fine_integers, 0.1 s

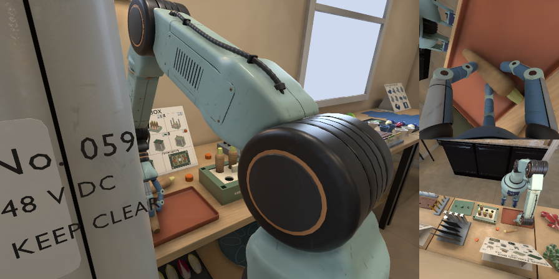R 405 77 32, -48 3 -88, 87 -6 -48, 48, tips 0 -32 147, 28 16 146, -28 16 147. Base. Camera -134 198 449, 80 -50 -34, -53 -84 0
40522,7689,3176,-20045,-18620,4772,4794,0,-3194,14697,2766,1571,14609,-2784,1612,14670,0,0,0

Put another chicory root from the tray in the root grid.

42145,7542,3146,-19556,-18173,5355,4866,0,-3212,14717,2822,1594,14614,-2761,1592,14591,2,9,1
